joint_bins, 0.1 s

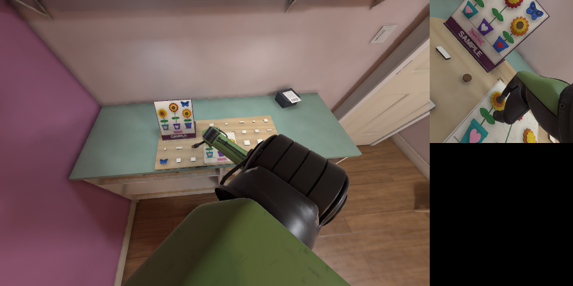R joints -4 25 98 -68 35, 439 -359 38, -10 -8 -99, 87 -49 -5, 15, tips 15 25 124, 15 67 125, 6 43 74, -10 40 66. Torso joints 815. Base. Head -46 57. Camera 97 -49 756, 37 -39 -84, -72 -69 0

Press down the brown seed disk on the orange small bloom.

126 130 135 126 130 64 128 128 128 128 130 128 128 128 128 128 128 128 128 128 128 128 128 128
